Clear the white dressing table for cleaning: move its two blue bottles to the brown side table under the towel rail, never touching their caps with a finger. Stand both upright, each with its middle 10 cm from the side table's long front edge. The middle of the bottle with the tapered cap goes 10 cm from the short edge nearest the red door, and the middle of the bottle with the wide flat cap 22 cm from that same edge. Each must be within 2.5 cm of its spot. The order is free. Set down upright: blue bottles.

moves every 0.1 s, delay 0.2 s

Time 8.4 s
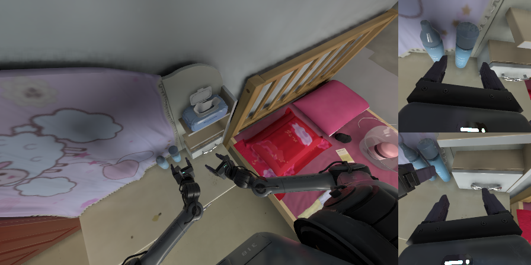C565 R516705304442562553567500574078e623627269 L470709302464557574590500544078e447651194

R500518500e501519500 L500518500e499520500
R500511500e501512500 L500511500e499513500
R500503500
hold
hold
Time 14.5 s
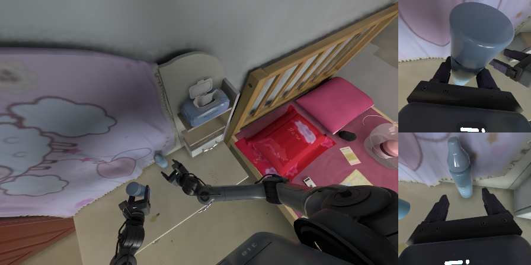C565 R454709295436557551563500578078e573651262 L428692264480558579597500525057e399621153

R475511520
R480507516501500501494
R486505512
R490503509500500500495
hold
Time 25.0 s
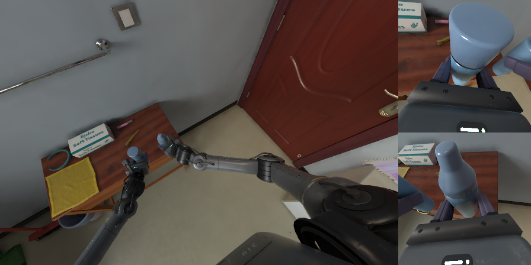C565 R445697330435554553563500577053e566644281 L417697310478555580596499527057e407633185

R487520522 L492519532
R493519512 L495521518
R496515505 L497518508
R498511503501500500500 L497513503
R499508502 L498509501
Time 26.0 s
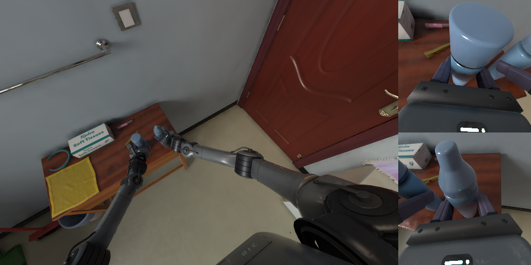C565 R435709347434553553563500578053e545639283 L411709331477554581596500527057e419635208

hold
hold
hold
R500501499
hold
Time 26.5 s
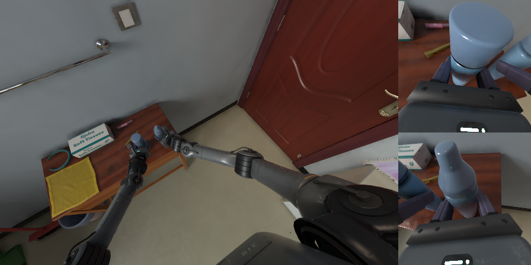C565 R436709347434553553563500578061e545639283 L411709331477554581596500528056e419635208

R501500500 L500499499
R505499497 L501498495
R510497492 L503497488
R518494484 L507495477
R526491479 L509491468
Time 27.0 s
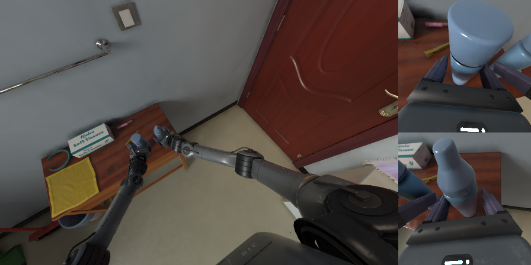C565 R436709346434553553563500578075e546640283 L412709331477554581596500527076e419635207

R531488475500500499500 L510488461
R532486473499500499500e546506492 L511486459
R530485475499500499500e542503492 L511485462499500500500
R527486478e535500494 L509485467
R519488485500500499500 L506488477
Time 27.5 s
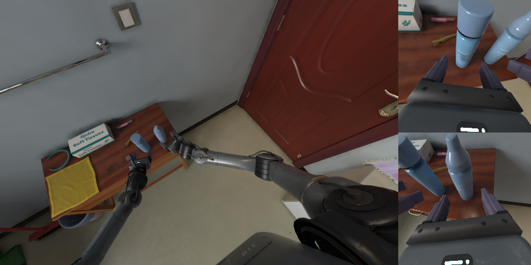C565 R450703335435555553563500578075e568644281 L417704313477555580596500527076e410635189

R512493491 L504493486
R505497496 L502497494
hold
hold
hold
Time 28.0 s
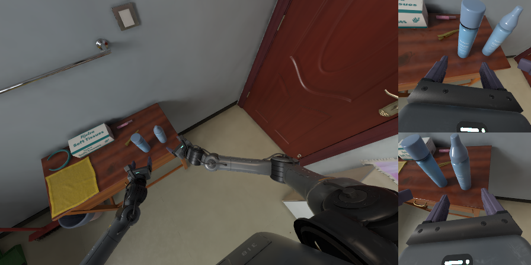C565 R460699327435556552563500578075e580644279 L420699301477556580596500528076e406632179

hold
hold
hold
hold
hold
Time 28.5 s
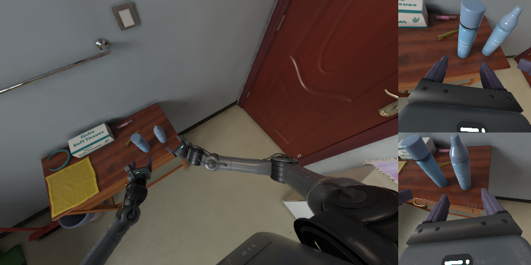C565 R460699327435556552563500578075e580644279 L420699301477556580596500528076e406632179

hold
hold
hold
hold
hold
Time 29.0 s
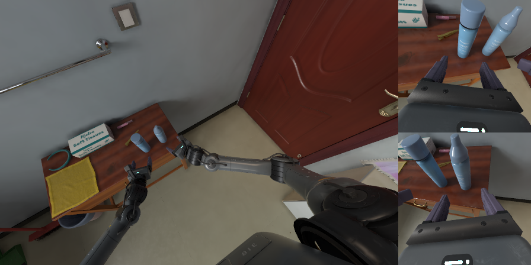C565 R460699327435556552563500578075e580644279 L420699301477555580596500528076e406632179

done
